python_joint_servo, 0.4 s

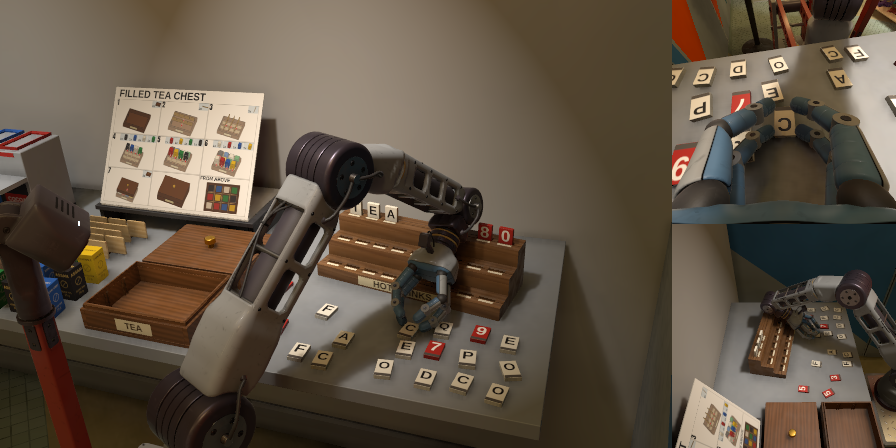R joints 26 38 87 -13 111 -103, 667 -235 808, -82 17 -55, 20 98 0, 15, tips 18 -17 146, 18 15 146, -18 21 147, -18 -20 147. Torso joints 135. Base. Camera -333 -499 1510, 83 34 -44, 35 -94 -6
arm.servo_j([0.459, 0.657, 1.513, -0.232, 1.935, -1.797])
arm.gripper.move(0.015)
arm.move_thumb(0.018, -0.017, 0.146)
arm.move_index(0.018, 0.015, 0.146)
arm.move_middle(-0.018, 0.021, 0.147)
arm.move_ring(-0.018, -0.020, 0.147)
torso.move(0.135)
base.move(0.000, 0.000, 0.000)

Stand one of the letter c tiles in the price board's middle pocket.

arm.servo_j([0.412, 0.500, 1.558, -0.225, 1.833, -1.762])
arm.gripper.move(0.016)
arm.move_middle(-0.018, 0.016, 0.145)
arm.move_ring(-0.018, -0.015, 0.145)
